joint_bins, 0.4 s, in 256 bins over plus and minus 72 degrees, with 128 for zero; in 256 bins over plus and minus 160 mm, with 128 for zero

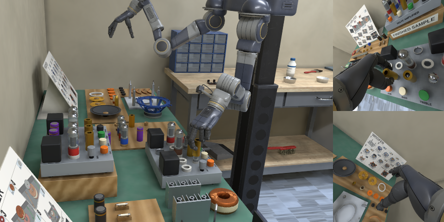R joints 11 63 23 89 -4 -115 -32, 541 -376 375, 0 0 -100, 100 0 0, 96, tips 15 -12 123, 21 106 124, 4 106 125, -13 107 122, -28 104 102. L joints 35 8 17 104 12 -76 -22, 379 481 110, 2 1 -100, -87 -50 -2, 19, tips 15 -31 124, 24 -65 125, 7 -65 125, -10 -43 56, -22 -41 51. Torso joints 694. Base. Camera 774 1481 595, -25 -91 -33, -97 25 6

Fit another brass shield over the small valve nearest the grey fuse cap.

128 128 128 128 128 128 128 255 128 128 128 128 128 128 128 128 128 128 128 128 128 128 128 128 125 128 122 130 136 126 12 127 135 131 128 124 129 128 124 130 128 128 128 128 128 128 128 128 128 128
